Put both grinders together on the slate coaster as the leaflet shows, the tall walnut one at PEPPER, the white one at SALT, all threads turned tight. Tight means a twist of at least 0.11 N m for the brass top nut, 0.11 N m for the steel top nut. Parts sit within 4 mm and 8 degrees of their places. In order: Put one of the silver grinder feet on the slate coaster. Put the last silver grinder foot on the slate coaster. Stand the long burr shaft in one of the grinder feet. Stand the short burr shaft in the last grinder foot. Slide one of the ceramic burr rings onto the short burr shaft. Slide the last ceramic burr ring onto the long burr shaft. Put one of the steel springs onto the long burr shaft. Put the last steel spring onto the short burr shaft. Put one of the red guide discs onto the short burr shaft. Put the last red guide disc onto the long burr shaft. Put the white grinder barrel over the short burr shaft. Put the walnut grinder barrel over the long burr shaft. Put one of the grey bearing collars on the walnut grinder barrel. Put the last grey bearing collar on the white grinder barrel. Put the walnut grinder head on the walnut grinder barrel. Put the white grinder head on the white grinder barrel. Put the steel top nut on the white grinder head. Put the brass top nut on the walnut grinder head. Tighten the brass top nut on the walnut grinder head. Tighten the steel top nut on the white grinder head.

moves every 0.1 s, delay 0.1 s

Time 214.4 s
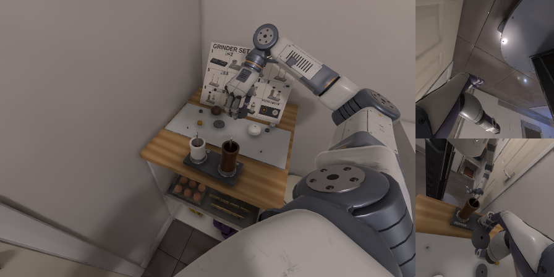C547 R524591371500600500429501430043t515517624i524575625m506574625r490542556l478542551e593568338 L445708216557521421548413512096t515512623i521394624m504394625r487393622l472396602e401623199 E463547

R485472451499495501500
R484481449499495501500
R484490449499496500500
R487501458499496500500
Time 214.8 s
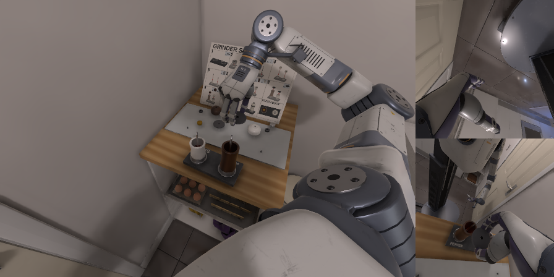C547 R518581350500600500434500425043t515517624i524575625m506574625r490542556l478542551e596564336 L445709216557521421548413512096t515512623i521394624m504394625r487393622l472396602e401623199 E463547

R491509471
R495509486
hold
hold
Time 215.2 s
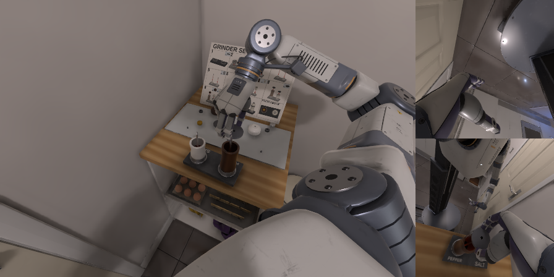C547 R515583340501600500436500423043t515517624i524575625m506574625r490542556l478542551e598562334 L445709216557521421548413512096t515512623i521394624m504394625r487393622l472396602e401623199 E463547

hold
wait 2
Rt503520496i498488498r500501500
hold
hold
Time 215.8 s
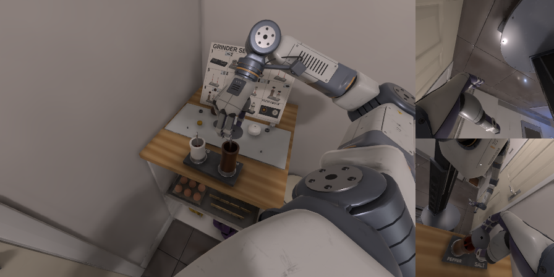C547 R515583340500600499436500423043t516517624i524575625m506574625r490543556l478542551e598562334 L445709216557521421548413512096t515512623i521394624m504394625r487393622l472396602e401623199 E463547

R500501500
R500503501
R500505501
R500505501
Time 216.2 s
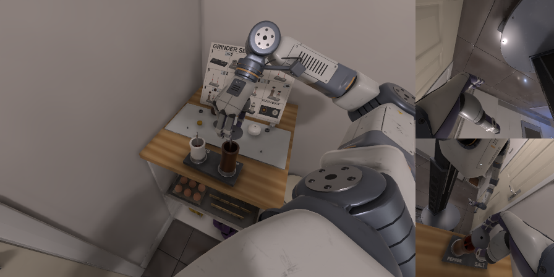C547 R515584340500600499436500423043t516517624i524575625m506574625r490543556l478542551e598562334 L445709216557521421548413512096t515512623i521394624m504394625r487393622l472396602e401623199 E463547

R500505500
R500505500
R500505500
R500500500
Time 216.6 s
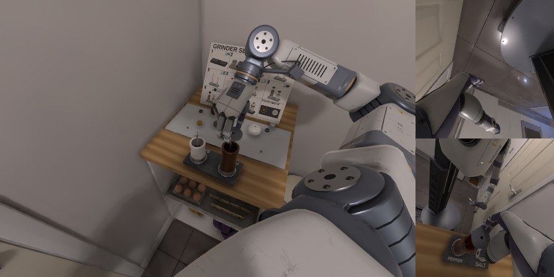C547 R515586340500600499436500423043t516517624i524575625m506574624r490543556l478542551e599562334 L445709216557521421548413512096t515512623i521394624m504394625r487393622l472396602e401623199 E463547

hold
R500500501
hold
hold
Rt500520496m500492498
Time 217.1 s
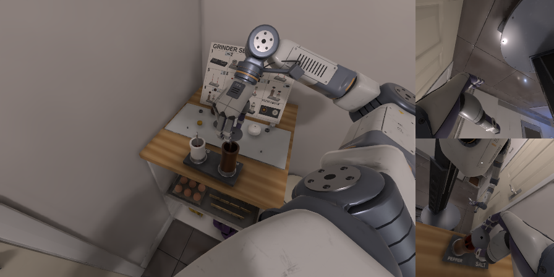C547 R515586340500600499436500423043t516516624i524575625m506574624r490543556l478542551e599562334 L445709216557521421548413512096t515512623i521394624m504394625r487393622l472396602e401623199 E463547

hold
R500497500
R500495500
hold
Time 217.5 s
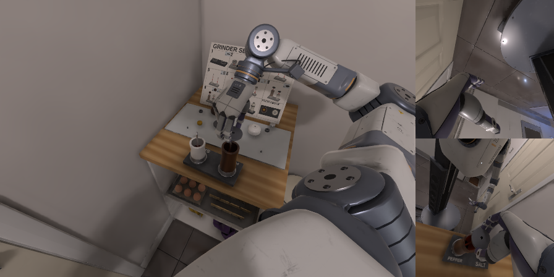C547 R515585340500600499436500423043t515517624i524575625m506574625r490543556l478542551e599562334 L445708216557521421548413512096t515512623i521394624m504394625r487393622l472396602e401623199 E463547

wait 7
R500500501
R500501501
R500503501
R500504501
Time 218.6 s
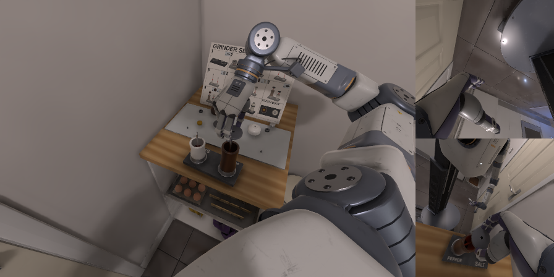C547 R515584341500600499436500423043t515517624i524575625m506574625r490543556l478542551e598562334 L445709216557521421548413512096t515512623i521394624m504394625r487393622l472396602e401623199 E463547

R500505500
R500505500
R500500500
hold
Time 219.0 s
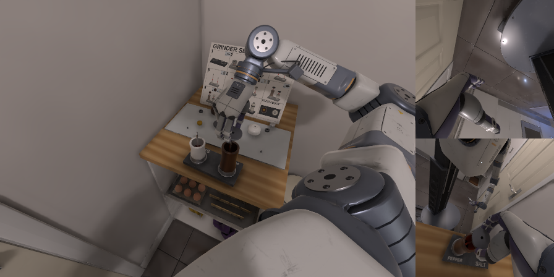C547 R515586341500600499436500423043t515517624i524575625m506574625r490543556l478542551e599562334 L445709216557521421548413512096t515512623i521394624m504394625r487393622l472396602e401623199 E463547

hold
hold
hold
hold
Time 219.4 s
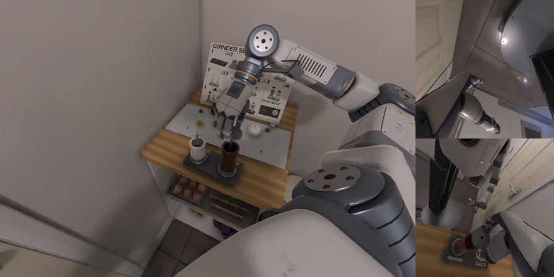C547 R515586341500600499436500423043t515517624i524575625m506574625r490543556l478542551e598562334 L445709216557521421548413512096t515512623i521394624m504394625r487393622l472396602e401623199 E463547

R500498500
R500496500
hold
Rt503520496i498487497
